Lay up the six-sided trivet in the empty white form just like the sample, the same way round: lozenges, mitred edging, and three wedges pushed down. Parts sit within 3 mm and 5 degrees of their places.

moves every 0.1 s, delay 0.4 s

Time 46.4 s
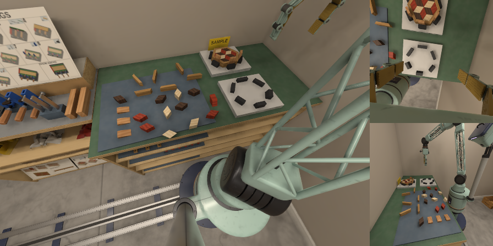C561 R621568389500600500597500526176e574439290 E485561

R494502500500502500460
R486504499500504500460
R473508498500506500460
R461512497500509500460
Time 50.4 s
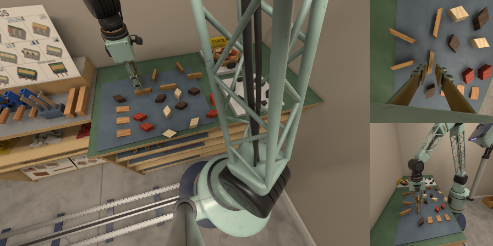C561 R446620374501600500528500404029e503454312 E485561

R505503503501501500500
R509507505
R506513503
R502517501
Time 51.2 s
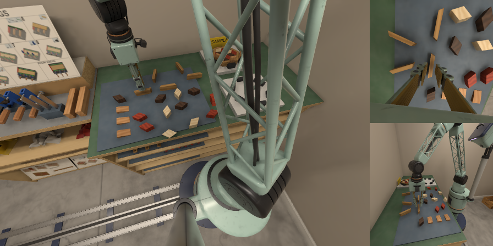C561 R448626375500600500528500404029e503455315 E485561

R500501500
R500501500500500500481
hold
hold
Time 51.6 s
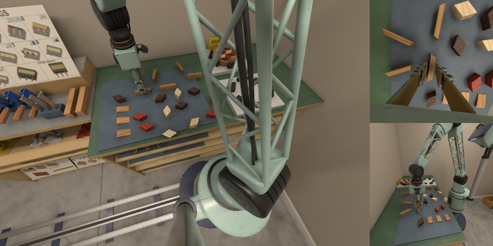C561 R448630375500600500528500404029e501457317 E485561

hold
hold
R500500500500500500495
R500500500500500500504
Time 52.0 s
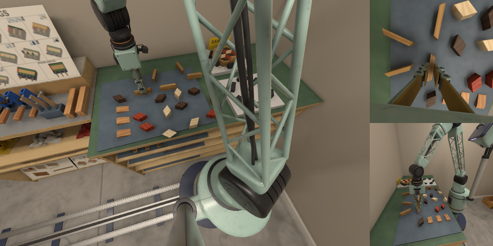C561 R448630375500600500528500404015e501457317 E485561

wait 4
R500493500
R500486500
R500477500
R503473501
R519472502
R535477505
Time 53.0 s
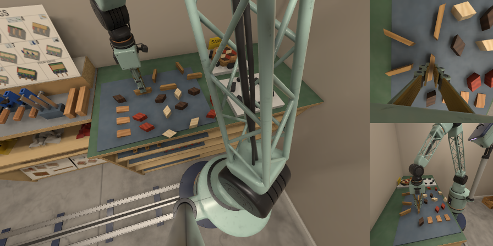C561 R448625375500600501528501404015e502456315 E485561

R546485506
R552492507499501498500
R555497508
R554499508
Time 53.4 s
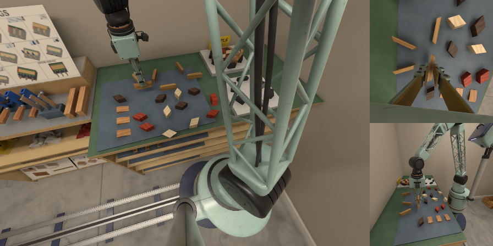C561 R456615376499600501528501404015e511450309 E485561

R554500507
R555501507
R555500507
R554500507
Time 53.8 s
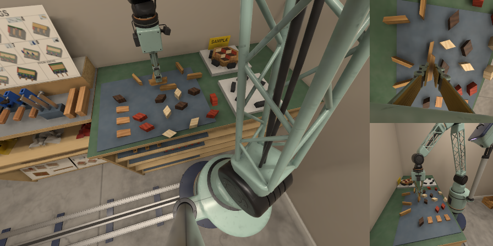C561 R479613380498600500527500404015e524446308 E485561

R554501507
R555501508
R555500508
R555500507
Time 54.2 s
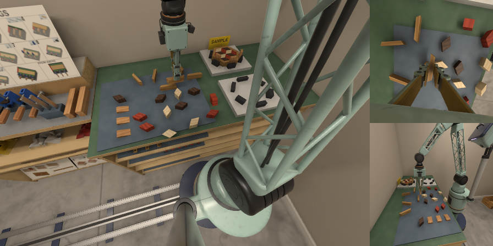C561 R503613383498600500527500404015e536444307 E485561

R555501507500501496500
R554501507
R554501507
R555500507
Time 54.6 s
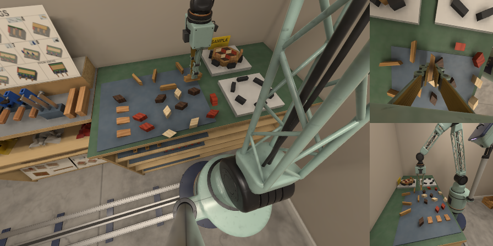C561 R530613387498600500527500404015e546443307 E485561

R555501508
R555501508
R555501508
R555501507
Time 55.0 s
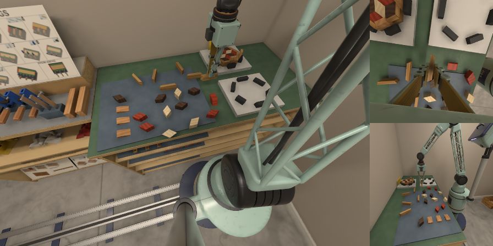C561 R554613390498600500526500404015e555443308 E485561

R555501508500500496500
R554502507
R550504507
R544504506
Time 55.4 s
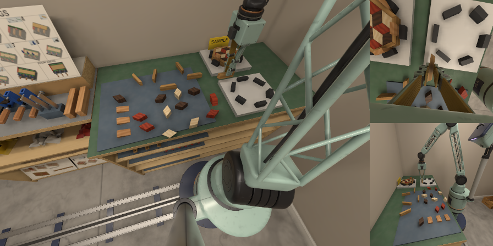C561 R575613393499600500526500404015e565444311 E485561

R531505505
R519506503
R508504502
R502501500
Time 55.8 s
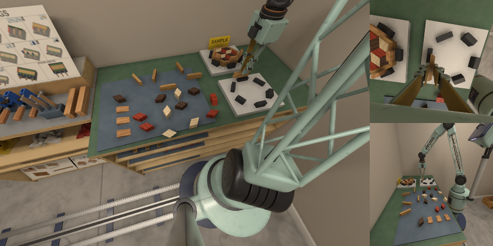C561 R598614396500600499526500403015e574446315 E485561

R500500500
hold
hold
R500502496500501501500
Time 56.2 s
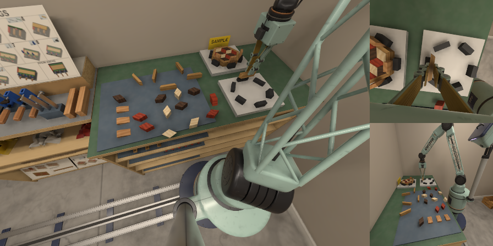C561 R602615396502600500526499403015e576447317 E485561

R499505493501502502500
R499512495501501502500
R500517499
R500517501
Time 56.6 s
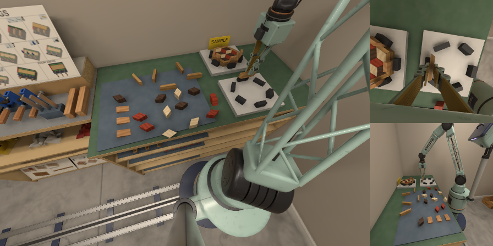C561 R602616396502600499526499403015e576447317 E485561

R500512501
R499509502
R499506503
R499505503
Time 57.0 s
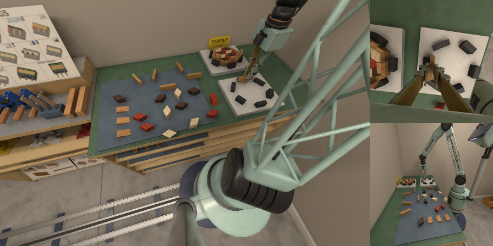C561 R602622395500600500525500403015e578449320 E485561

R500505502
R500504500
R500502500
hold
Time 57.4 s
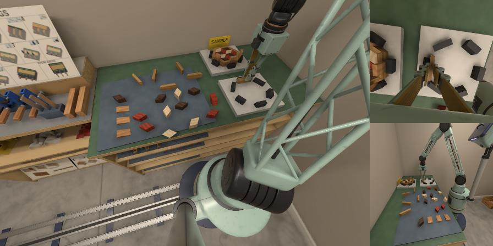C561 R601625396500600500525500403015e578450323 E485561

hold
R500502500500500500513
R500502500500500500500
hold
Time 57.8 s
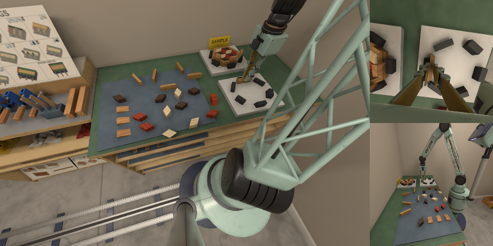C561 R601626396500600500525500403015e579450324 E485561

hold
hold
hold
R500494500
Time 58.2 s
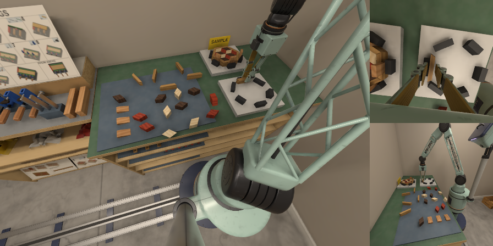C561 R601626396500600500525500403028e579451324 E485561

R498488500
R491483500500498500500
R482483502500495500500
R467488503500491500500
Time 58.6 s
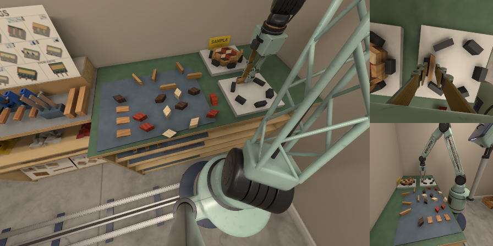C561 R601625396500600500525500403028e578450323 E485561

R455495505500487500500
R449498506499486500500
R448498506499486501500
R448500506500486502500
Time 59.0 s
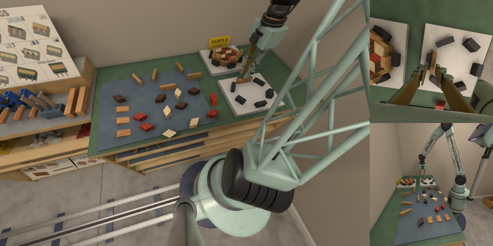C561 R593619397500600501532500405028e573447319 E485561

R448500505500486502500
R448500505500486502500
R448500506500486503500
R448500506500487503500
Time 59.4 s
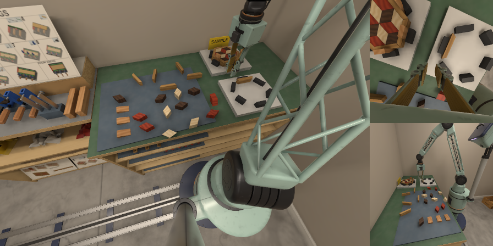C561 R570618399502600500552499414028e562447319 E485561

R448501505500487503500
R448501505500486503500
R448500506500486503500
R448500506500486502500
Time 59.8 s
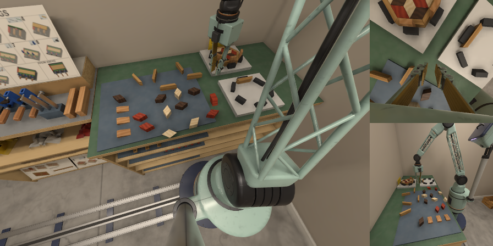C561 R547618401502600500568498427028e552448320 E485561

R448501506500486502500
R447501506500486503500
R448501506500486503500
R448500506500486503500
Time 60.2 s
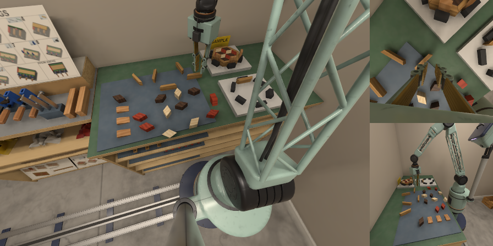C561 R524618404503600500582498443028e541449323 E485561

R448500506500486503500
R448501505500487502500
R448502506500487502500
R447502506500486502500
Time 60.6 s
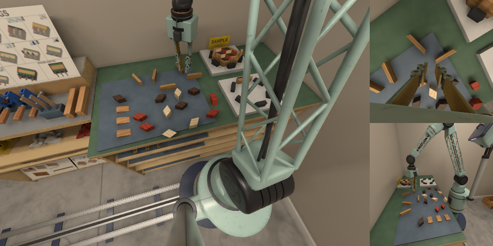C561 R498618406502600500594498465028e530452325 E485561

R449502506500486502500
R452503506500487503500
R459504505500489503500
R472505503500493502500
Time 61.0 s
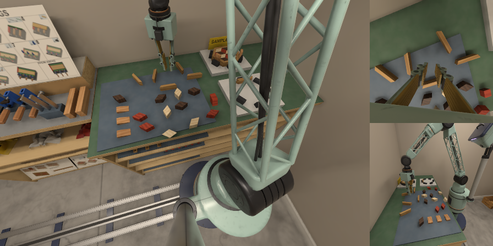C561 R479618408502600500598498482028e518457329 E485561

R484506502500496502500
R494504501500498502500
hold
R500499500
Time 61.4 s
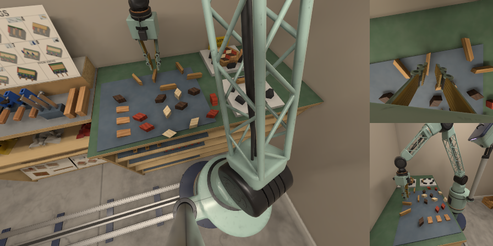C561 R461620410502600500600498499028e508462332 E485561

hold
hold
R501504500501501501500
R502509500501502501500
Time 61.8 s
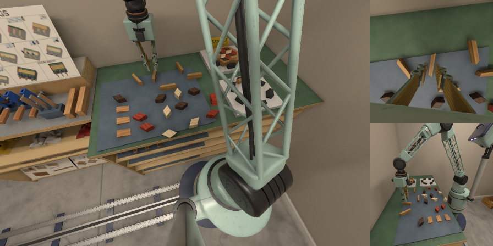C561 R459621410501600500600499501028e508462333 E485561

R502514500
R501517499
R500516500
R500513500
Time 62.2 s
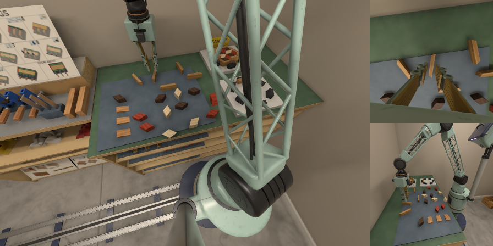C561 R460622410500600501600500499028e508462333 E485561

R500508500
R500504500
hold
R500501500
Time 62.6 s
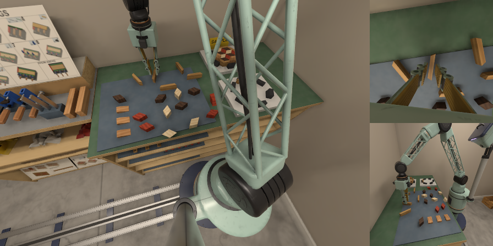C561 R460629410500600500600500499028e506465336 E485561

R500500500500500500482
hold
hold
hold
hold
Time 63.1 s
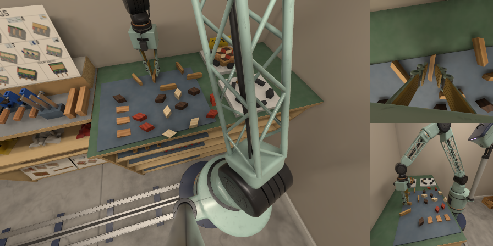C561 R460630410500600501600500499028e506465337 E485561

hold
R500500500500500500495
R500500500500500500504
hold
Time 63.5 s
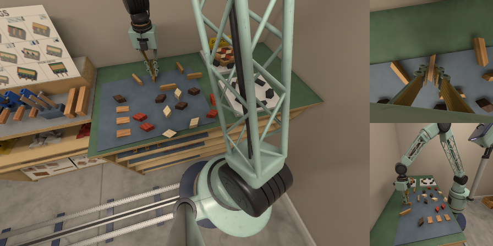C561 R460630410500600501600500499015e506465337 E485561

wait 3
R500494500
R500486500
R500477499
R503473500499499500500
R516473498499497500500
R531477496499495500500
R544484493500493500500
